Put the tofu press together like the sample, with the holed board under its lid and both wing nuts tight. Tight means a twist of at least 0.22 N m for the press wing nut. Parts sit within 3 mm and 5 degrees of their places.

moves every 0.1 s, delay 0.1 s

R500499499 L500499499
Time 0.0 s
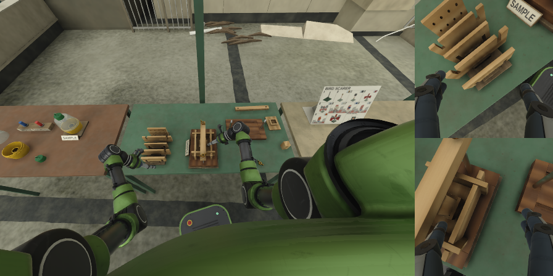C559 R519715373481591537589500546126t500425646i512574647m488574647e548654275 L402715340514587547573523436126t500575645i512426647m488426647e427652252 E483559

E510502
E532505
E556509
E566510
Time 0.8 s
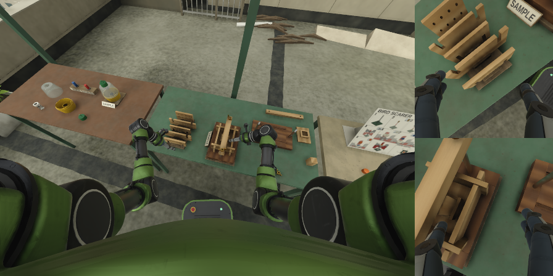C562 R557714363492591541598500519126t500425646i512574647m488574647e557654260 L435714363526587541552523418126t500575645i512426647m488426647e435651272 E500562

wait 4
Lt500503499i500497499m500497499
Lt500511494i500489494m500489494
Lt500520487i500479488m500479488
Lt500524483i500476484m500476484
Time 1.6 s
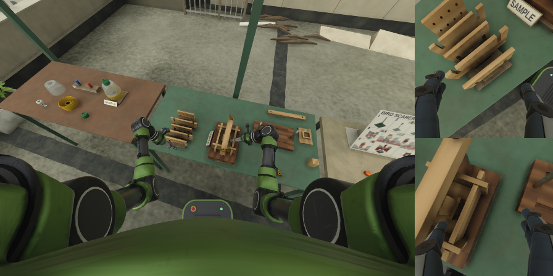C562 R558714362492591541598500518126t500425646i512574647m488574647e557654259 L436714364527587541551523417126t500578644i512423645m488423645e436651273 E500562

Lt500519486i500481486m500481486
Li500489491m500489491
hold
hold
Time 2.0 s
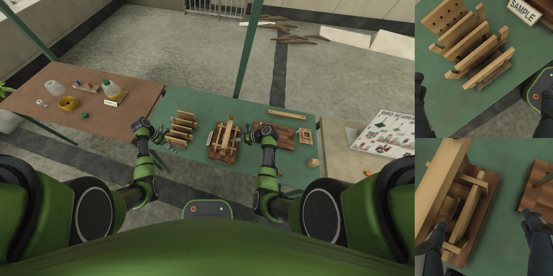C562 R558714362492591541598500518126t500425646i512574647m488574647e557654259 L436714364527587541551523417126t500602628i512400630m488400630e436651273 E500562

R509493492501505500500t500501500i500499500m500499500 L503489504501498498500t500498501i500502501m500502501
R520486484501510500500t500510500i500490500m500490500 L505477510502496495500t500489507i500512507m500512507
R532477474502517500500t500512500i500488500m500488500 L508460518503494492500t500487509i500513509m500513509
R542471467502521500500t500511500i500489500m500489500 L510448524504492489500t500488509i500511508m500511508
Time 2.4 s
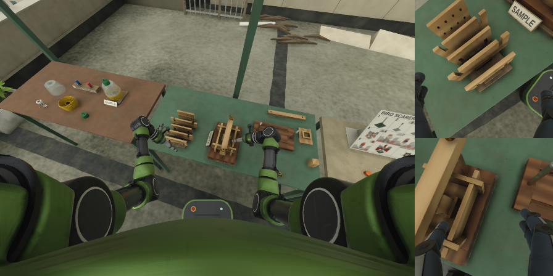C562 R561712360495591542599500512121t500430646i512568647m488568647e557654257 L437710366528586543554523419126t500598631i512405633m488405633e436651273 E500562

R547466462502524500500t500510499i500490499m500490499 L512440528505491487500t500498501i500501500m500501500
R550465461502526500500t500511500i500489500m500489500 L512436530505490487500t500487507i500511505m500511505
R550464460502527499500t500511500i500489500m500489500 L512436530506489487500t500497502i500502501m500502501
R550464460502527499500t500512500i500488500m500488500 L512438529506490487500
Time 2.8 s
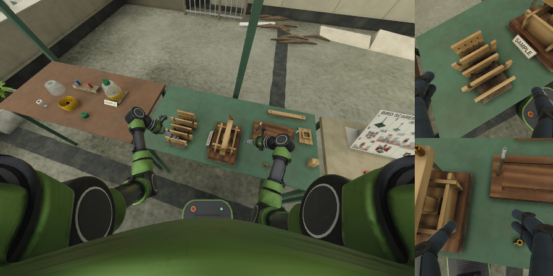C562 R576702349505590544599501487094t500444646i512555647m488555647e553655245 L441692375534580550564519426126t500587638i512415639m488415639e434650277 E500562

R550464460502527499500t500511500i500489500m500489500 L511448524506491489500
R550464460502527499500t500511500i500489500m500489500 L509459518505493491500
R551464460502527498500t500511500i500488500m500488500 L505474511
R551464461502527498500t500503500i500499500m500499500
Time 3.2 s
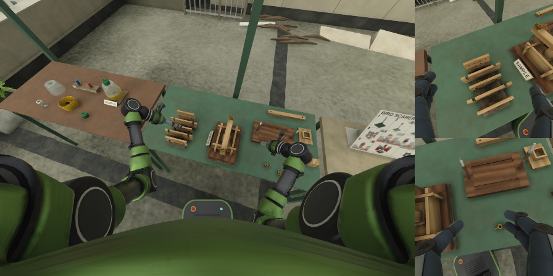C562 R592690336519589543591501459068t500457646i512542647m488542647e547654237 L444676383537573557573515433126t500587638i512414639m488414639e433648280 E500562

R551464461502527498500t500508499i500494499m500494499
R551464461502527498500t500503500i500497500m500497500
R551464460501526498500t500505500i500495500m500495500
R551464460501526498500t500505500i500496500m500496500
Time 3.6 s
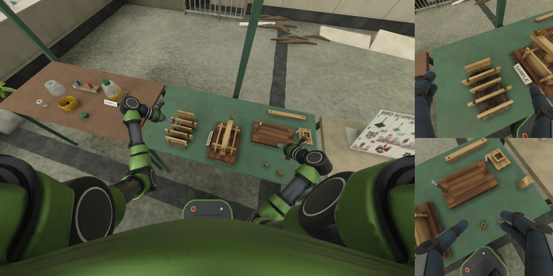C562 R608679324532587537575501434055t500464645i512536646m488536646e543654235 L445674384538572558574514434126t500587638i512414639m488414639e433648281 E500562

R551464461501527498500t500516496i500488498m500488498
R550464461501527498500t500504499i500497499m500497499
R550465461501527497500t500497500i500501500m500501500
R549465462501526497500t500492502
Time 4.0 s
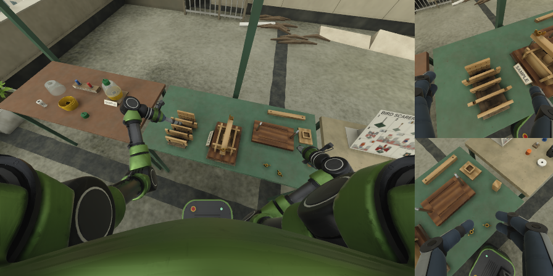C562 R624668311542586528554501416039t500473644i512529646m488529646e542654238 L445674384538572558574514434126t500587638i512414639m488414639e433648281 E500562

R542470467500522497500i500503501m500503501
R533476474500518498500
R521485483
R511492491
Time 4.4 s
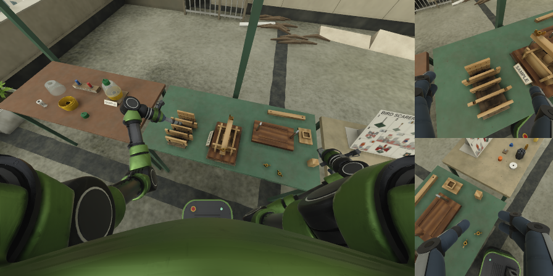C562 R637659301550585517533500406050t500466645i512533647m488533647e547655243 L445674384538572558574514434126t500587638i512414639m488414639e433648281 E500562

hold
R501499498500501500500
hold
hold
hold
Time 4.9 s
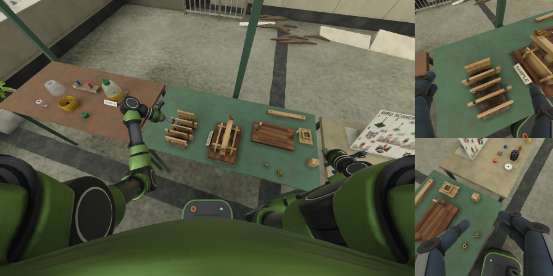C562 R639658300551585515529500404050t500466646i512533647m488533647e549655243 L445674384538572558574514434126t500587638i512414639m488414639e433648281 E500562

hold
hold
R500499498 L500499498
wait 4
R500504499e500504500 L500503499e500504500
R500511499e500511500 L500510499e500511500
R499520499e499519500 L500519499e500519500
R499528499e498525499 L500528499e500525499
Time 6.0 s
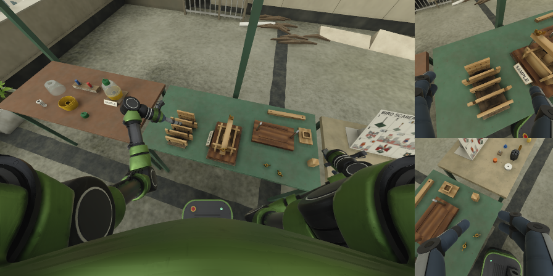C562 R639658300551585515529500404050t500466646i512533647m488533647e549655243 L445674384538572558574514434126t500587638i512414639m488414639e433648281 E500562

R500533499e497528498 L500533499e500528499
R500532499e498529499 L500532499e500529499
R500530499e499529500 L500529499e500529500
R500528499e500529500 L500528499e500529500
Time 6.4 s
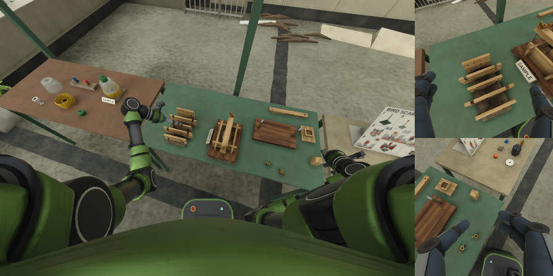C562 R639659300550585515529500404050t500466646i512533647m488533647e548655243 L445675384538572558574514434126t500587638i512414639m488414639e433648281 E500562

R500528499e500529500 L500528499e500529500
R500528499e500529500 L500528499e500529500
R500528499e500529500 L500528499e500529500
R500525499e502529501 L500525499e500529501
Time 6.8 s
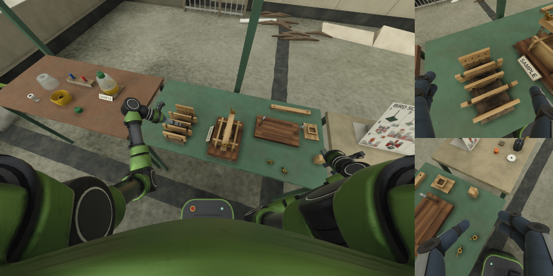C562 R639659300551585515529500404050t500466646i512533647m488533647e548655243 L445675384538572558574514434126t500587638i512414639m488414639e433648281 E500562

R500519499e504527502 L500519499e500526501
R500511499e504518502
hold
hold
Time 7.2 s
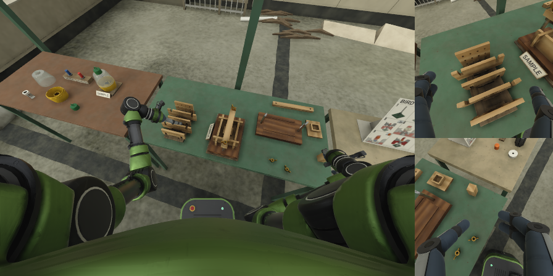C562 R639658300551585515529500404050t500466646i512533647m488533647e549655243 L445674384538572558574514434126t500587638i512414639m488414639e433648281 E500562

hold
L500501500501499499500
L503505509503496496500
L508510519506492492500
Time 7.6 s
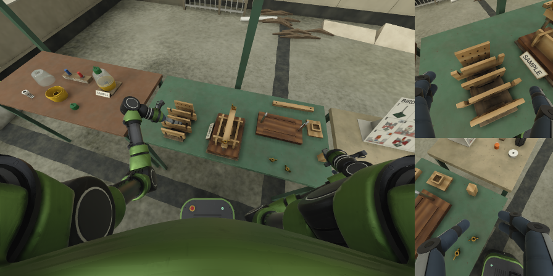C562 R639658300551585515529500404050t500466646i512533647m488533647e549655244 L445674384538571559574514435126t500587638i512414639m488414639e433648281 E500562

L513515530508489489500
L516517536511486486500
L517518540513484486500
L517519541514483486500
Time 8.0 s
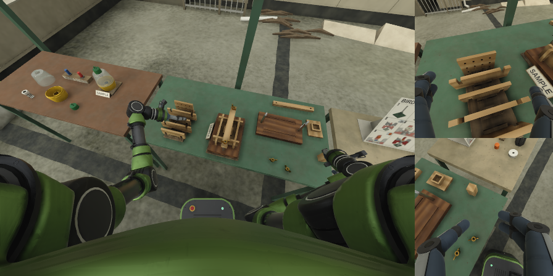C562 R639658300550585515529500404050t500466646i512533647m488533647e549655244 L449678394539561569583510445126t500587638i512414639m488414639e434648281 E500562

L517519541515483486500
L516519540515483487500
L515518536514484489500
L512515531512486491500
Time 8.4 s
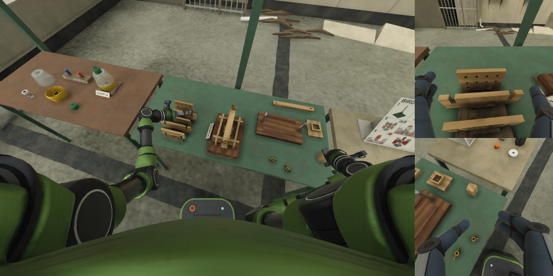C562 R639658300550585515529500404050t500466646i512533647m488533647e549655244 L455684407533544583592503461126t500587638i512414639m488414639e436648283 E500562

L508510520508490494500
L504505511
hold
hold
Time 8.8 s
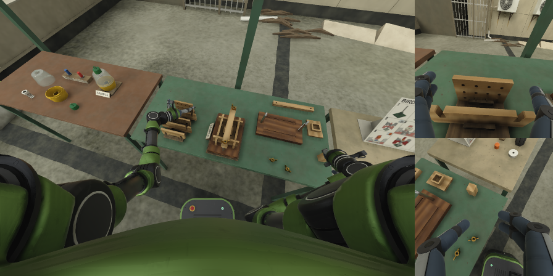C562 R639658300550585515529500404050t500466646i512533647m488533647e549655243 L457687414527535590596500472126t500587638i512414639m488414639e437647285 E500562

hold
hold
L501507505501500500500t500497501i500502501m500502501
L503514511t500494503i500505502m500505502
L504520516t500498501i500502501m500502501
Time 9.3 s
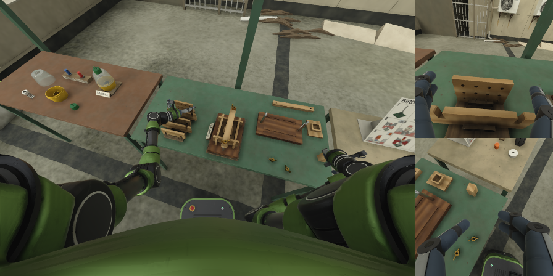C562 R639658300550585515529500404050t500466646i512533647m488533647e549655244 L457687414526535590596500472126t500587638i512414639m488414639e437646286 E500562

L505520517t500495503i500505502m500505502
L503515512t500490505i500508504m500508504
Lt500488505i500509504m500509504
Lt500504498i500497499m500497499
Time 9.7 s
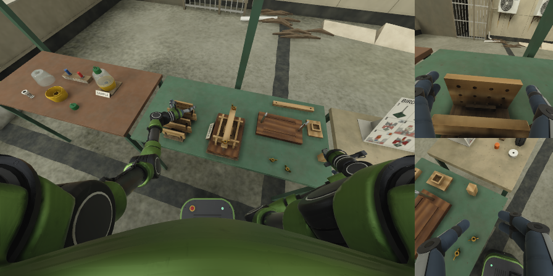C562 R639658300550585515529500404050t500466646i512533647m488533647e549655243 L459693419527534590596500472126t500581642i512419642m488419642e437642294 E500562

Lt500509496
Lt500511495i500493497
Lt500505498
Lt500497502i500503502m500503502
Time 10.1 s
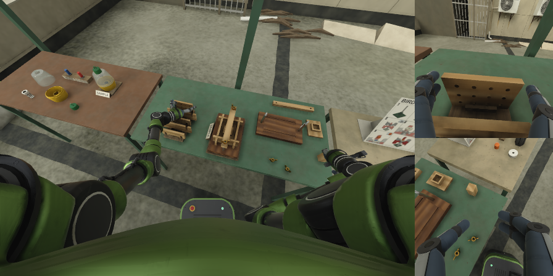C562 R639658300550585515529500404050t500466646i512533647m488533647e549655243 L459694420526534590596500472126t500584640i512417641m488417641e437641296 E500562

L500499500t500488506i500511506m500511506
L500499500t500487506
Lt500488504i500511504m500510504
Lt500501500i500498499m500498499
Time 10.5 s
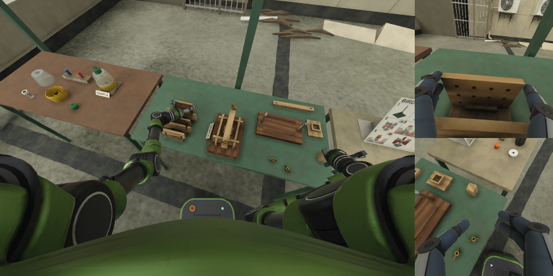C562 R639658300550585515529500404050t500466646i512533647m488533647e549655243 L459694420526534590596500472126t500576644i512424645m488424645e437641296 E500562

Lt500496502i500503501m500502501
Lt500487504i500509503m500509503
Lt500481506i500514505m500514505
Li500514505m500513504
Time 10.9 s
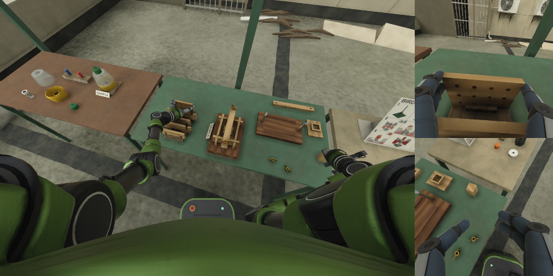C562 R639658300550585515529500404050t500466646i512533647m488533647e549655243 L459694420526534590596500472126t500573645i512425645m488426646e437641296 E500562

Lt500477505i500522506m500521505
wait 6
L500497499
L500486499
L501472498
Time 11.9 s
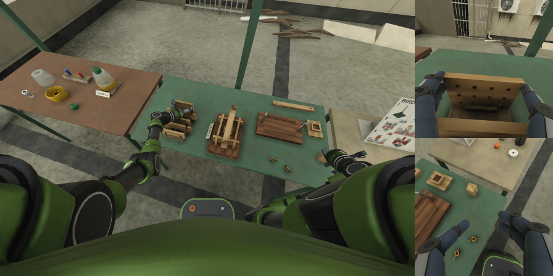C562 R639658300550585515529500404050t500466646i512533647m488533647e549655243 L459694420526534590596500472126t500573645i512426646m488427646e437641296 E500562

L508453492496499502500
L517440484491498503500
L532438471484497505500
L544444460477496506500
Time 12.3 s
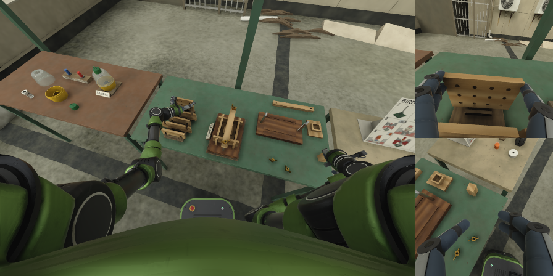C562 R639658300551585515529500404050t500466646i512533647m488533647e549655243 L461683419526538589596500472126t500573645i512426646m488427646e438645289 E500562

L554455451471494506500
L559465446468493507500
L562474444466492507500
L564480443464492506500
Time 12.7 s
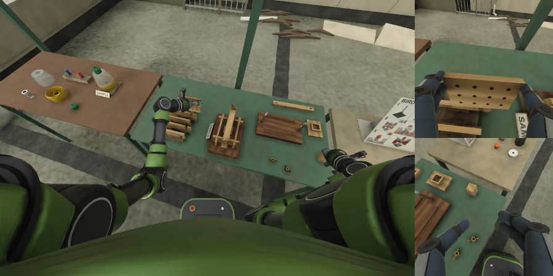C562 R638658300550585515529500404050t500466646i512533647m488533647e548655244 L476669405518562576597500477126t500573645i512426646m488427646e444648282 E500562

L565483443464492506500
L565485443463493505500
L566485443463493505500
L566486443463493504500
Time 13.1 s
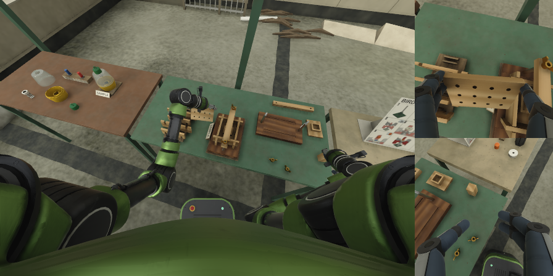C562 R638658300550585515529500404050t500466646i512533647m488533647e548655243 L496664387507587548599500485126t500573645i512426646m488427646e453646285 E500562

L566486443462493503500
L565487443462494502500
L564489444463494502500
L560493447465494501500
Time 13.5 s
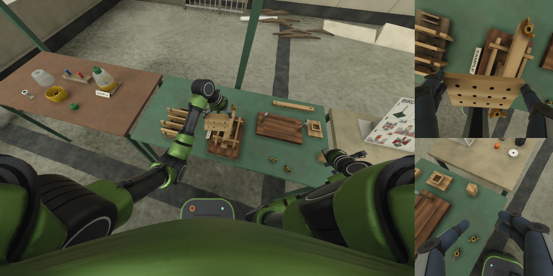C562 R638658300550585515529500404050t500466646i512533647m488533647e548655243 L516660368501599511600500492126t500573645i512426646m488427646e464640292 E500562

L549501457471495500500
L535508468479496500500
L520509481487498500500
hold
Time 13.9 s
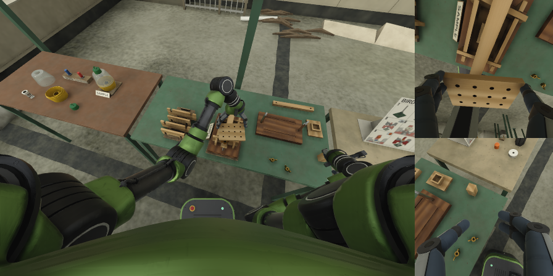C562 R638658300550585515529500404050t500466646i512533647m488533647e548655243 L532660353499597478600500498126t500573645i512426646m488427646e472635296 E500562

hold
hold
hold
Lt500476506i500519505
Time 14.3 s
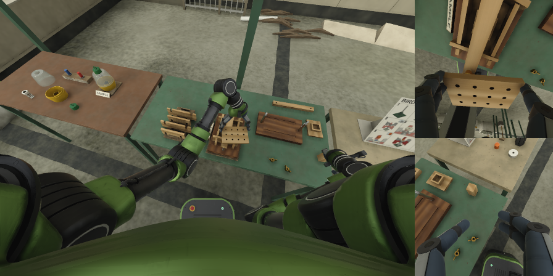C562 R638658300550585515529500404050t500466646i512533647m488533647e548655243 L535662351499596472600500499126t500573645i512426646m488427646e474634297 E500562

B505496497
B512490492
R500500500 L500500500 B522482487
B530476482
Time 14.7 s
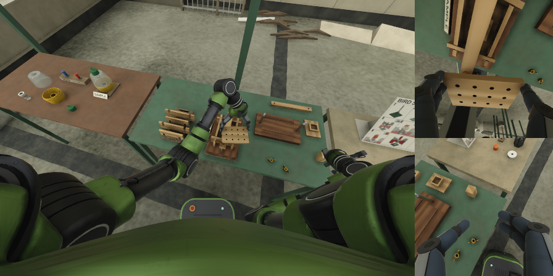C561 R639657301551585516529500404050t500466646i512533647m488533647e549655244 L536661352500596472600500499126t500573645i512426646m488427646e474634297 E500562

B538469477
B543464473
B547460470
B550458468
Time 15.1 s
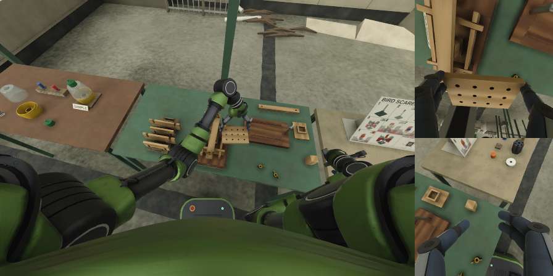C562 R639658300551585515529500404050t500466646i512533647m488533647e546655241 L535662351500596472600500499126t500573645i512426646m488427646e471634294 E500562

B551456467
B551457467
B549458469
B547461471
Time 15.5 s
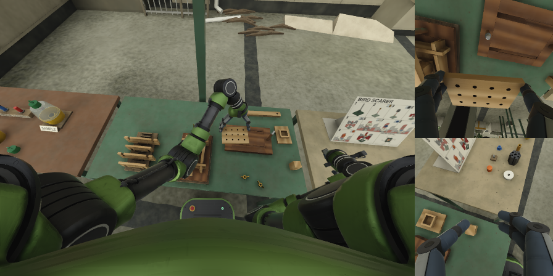C562 R638658300550585515529500404050t500466646i512533647m488533647e546655241 L535662350499596472600500499126t500573645i512426646m488427646e470634293 E500562

B542465474
B536471477
B528477482
B520484487
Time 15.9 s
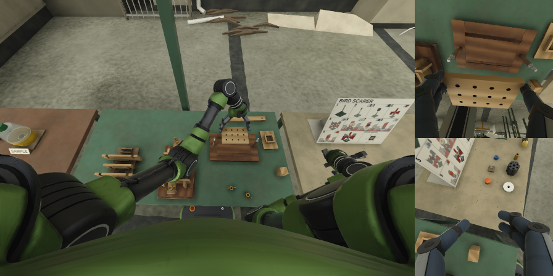C562 R638658299550585515529500404050t500466646i512533647m488533647e545655241 L534662350499596472600500499126t500573645i512426646m488427646e471635293 E500562

B511491493
hold
hold
hold
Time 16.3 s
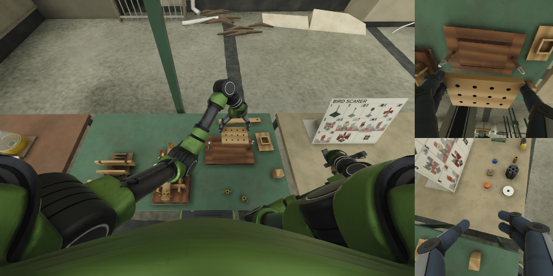C562 R637658299550585515529500404050t500466646i512533647m488533647e547655242 L534662350499596472600500499126t500573645i512426646m488427646e473635296 E500562

hold
hold
L501511503
L500523504500500499500
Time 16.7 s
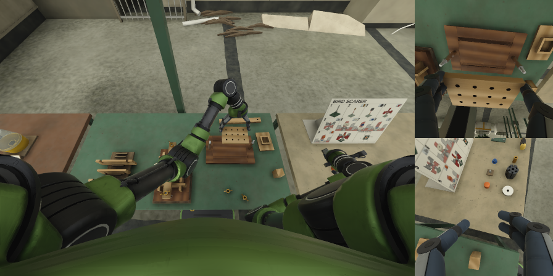C562 R638658300550585515529500404050t500466646i512533647m488533647e548655243 L535662351499596472600500499126t500573645i512426646m488427646e474634297 E500562

L499540504
L498553503
L499562502
L499566501
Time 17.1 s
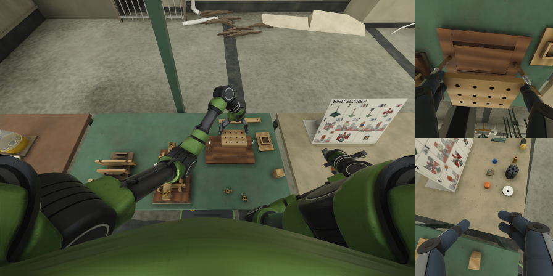C562 R638658300550585515529500404050t500466646i512533647m488533647e548655243 L535674352500596472600500499126t500573645i512426646m488427646e473635296 E500562

L499567501
L499564500
L499554499
L498542498
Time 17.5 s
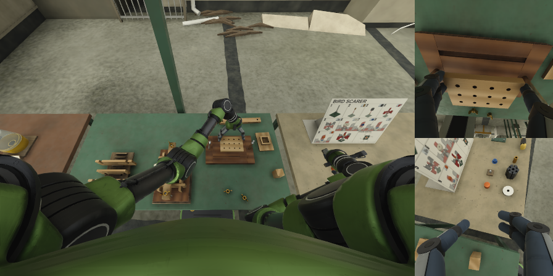C562 R638658300550585515529500404050t500466646i512533647m488533647e548655243 L535695353500596472600500498126t500573645i512426646m488427646e472636295 E500562

L498526499
L499513499
hold
hold
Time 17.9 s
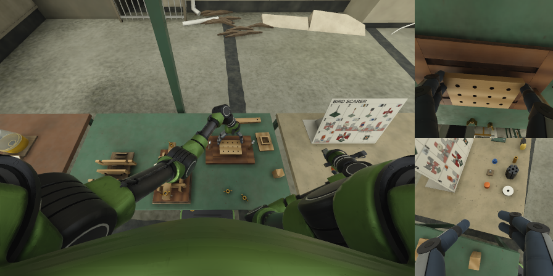C562 R638658300550585515529500404050t500466646i512533647m488533647e548655243 L535704353500596472600500499126t500573645i512426646m488427646e473635296 E500562

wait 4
L498498499
hold
hold
hold
L498499499
L497500498
L496501497
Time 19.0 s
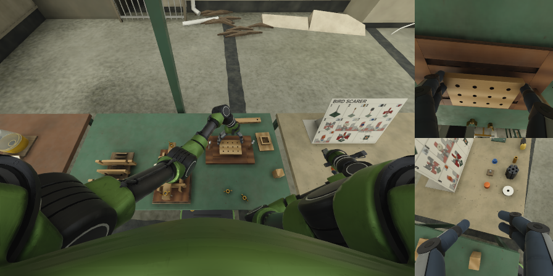C562 R638658300550585515529500404050t500466646i512533647m488533647e548655243 L535704353500596472600499499126t500573645i512426646m488427646e472636296 E500562

L496503497
L497504498
L498505499
L499506499
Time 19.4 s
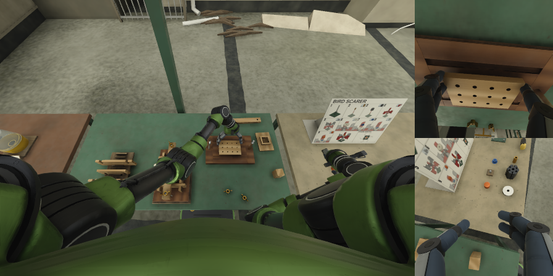C562 R638658300550585515529500404050t500466646i512533647m488533647e548655243 L534705352500596472600499499126t500573645i512426646m488427646e472636295 E500562

L499506499
L499506499
hold
hold
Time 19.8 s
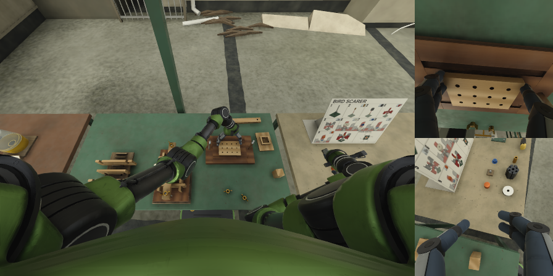C562 R638658300550585515529500404050t500466646i512533647m488533647e548655243 L534708352500596472600500499126t500573645i512426646m488427646e472636296 E500562

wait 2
Lt500488504i500509503m500509503
Lt500501500i500500501m500500501
Lt500501500i500498500m500498500
Lt500502500i500497500m500497500
Lt500503499i500497498m500497498
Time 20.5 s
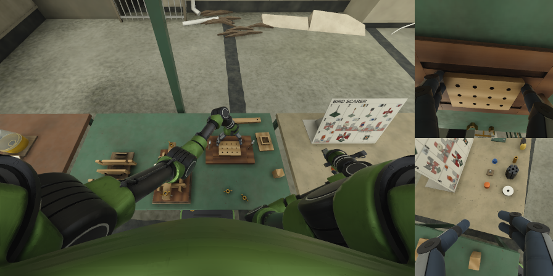C562 R638658300550585515529500404050t500466646i512533647m488533647e548655243 L534708352500596472600500499126t500575645i512425646m488426646e472636296 E500562

Lt500508496i500493496m500493496
Lt500506497i500495497m500495497
hold
Li500499499
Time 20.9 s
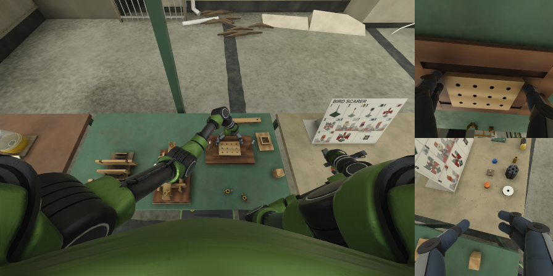C562 R638658300550585515529500404050t500466646i512533647m488533647e548655243 L534708352500596472600499499126t500581642i512419643m488420643e472636296 E500562

hold
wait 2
L499487499
L497473500500499500500t500495503i500503502m500505503
L486458505502496500500t500487504i500511505m500513504
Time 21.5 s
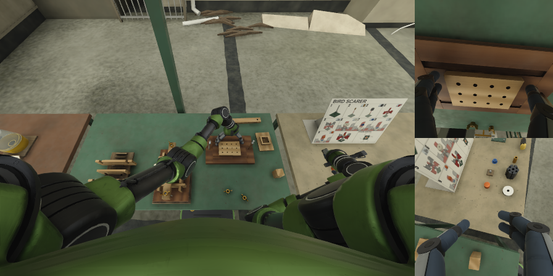C562 R638658300550585515529500404050t500466646i512533647m488533647e548655243 L534706352500596472600499499126t500582642i512419642m488419643e472636296 E500562

L470453511503493501500t500487503i500511504m500513503
L450464519505488502500t500489502i500511503m500512502
L434480526507484503500t500487500i500511501m500512500
L424496529508481505500t500488500i500513500m500512500
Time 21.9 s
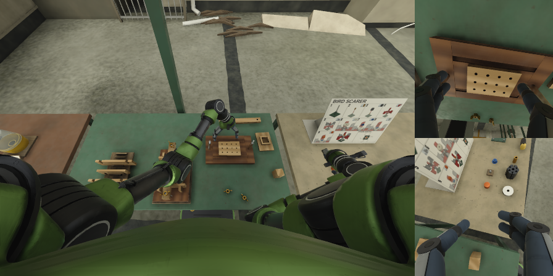C562 R638658300550585515529500404050t500466646i512533647m488533647e548655243 L525694357502597476600500507119t500568645i512430646m488434647e467639293 E500562

L420504530508480505500t500488500i500512500m500511500
R499499499 L417507527508480506500t500488500i500511500m500512500
L416507524508480506500t500488500i500512500m500512500
L415506519508480507500t500488500i500512500m500512500
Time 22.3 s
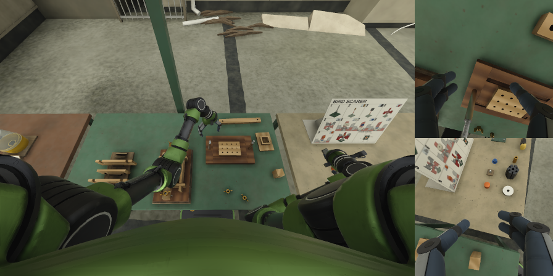C562 R638658300550585515529500404050t500466646i512533647m488533647e548655243 L500695367501599485596503528090t500553646i512445647m488448647e457644289 E500562

L413505514508480507500t500488500i500512500m500512500
L412504509508480507500t500488500i500512500m500512500
L412502504508480507500t500488500i500512500m500512500
L412501499508479508500t500488500i500512500m500512500
